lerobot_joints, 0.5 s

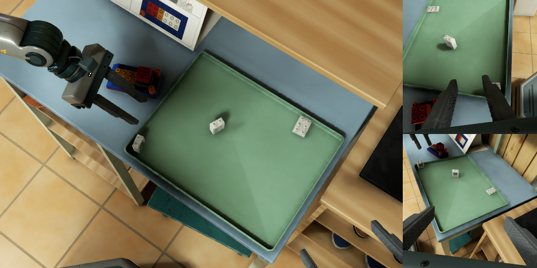R joints 27 66 4 119 -76 83 -20, 528 -355 244, 41 64 -65, 84 -54 0, 128. L joints 109 56 -119 122 -78 34 -16, 551 151 113, 20 -61 -77, -95 -30 -1, 45. Torso joints 667. Camera 293 -239 1140, 27 22 -94, 59 -81 -2
{"right_j1.pos": 27.2, "right_j2.pos": 65.9, "right_j3.pos": 4.4, "right_j4.pos": 118.6, "right_j5.pos": -75.8, "right_j6.pos": 82.6, "right_j7.pos": -19.8, "right_grip.pos": 100, "left_j1.pos": 108.7, "left_j2.pos": 56.5, "left_j3.pos": -119.3, "left_j4.pos": 122.3, "left_j5.pos": -78.4, "left_j6.pos": 34.2, "left_j7.pos": -15.9, "left_grip.pos": 35, "t1.pos": 667.0}

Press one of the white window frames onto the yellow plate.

{"right_j1.pos": 27.5, "right_j2.pos": 66.0, "right_j3.pos": 4.4, "right_j4.pos": 118.6, "right_j5.pos": -75.7, "right_j6.pos": 82.7, "right_j7.pos": -19.7, "right_grip.pos": 100, "left_j1.pos": 105.7, "left_j2.pos": 55.0, "left_j3.pos": -123.4, "left_j4.pos": 128.7, "left_j5.pos": -91.4, "left_j6.pos": 27.6, "left_j7.pos": -6.3, "left_grip.pos": 35, "t1.pos": 665.6}
